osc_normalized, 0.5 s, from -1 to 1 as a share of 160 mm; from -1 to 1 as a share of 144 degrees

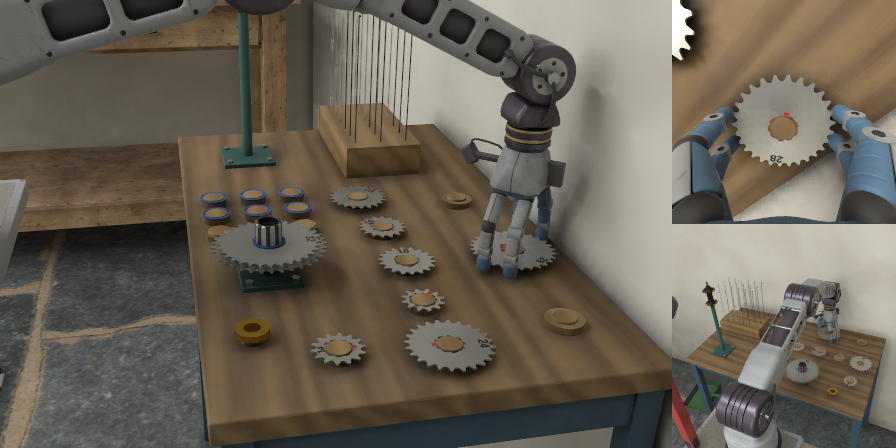R 1068 -5 15, -1 0 -100, 69 72 -1, 108, tips 19 -63 147, 18 61 147, -18 61 147, -18 -62 147. Base. Camera 598 -937 519, 20 88 -42, 98 -22 1

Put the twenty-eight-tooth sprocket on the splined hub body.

[-0.041, -0.001, 0.104, 0.001, -0.001, 0.010, -0.47, 0.000, 0.006, 0.003, 0.000, -0.007, 0.002, 0.000, -0.008, 0.000, 0.000, 0.010, -0.002, 0.000, 0.000, 0.000]
